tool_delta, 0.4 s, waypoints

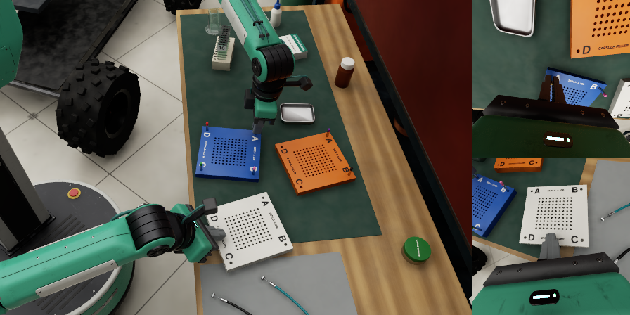R -1 864 450, 56 74 36, 53 0 -85, 0. L 88 851 742, -8 100 1, 2 1 -100, 5. Camera 1756, 3 80 60, 100 -4 0

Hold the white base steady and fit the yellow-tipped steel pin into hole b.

R496500505500499500500 L499499479500501500495
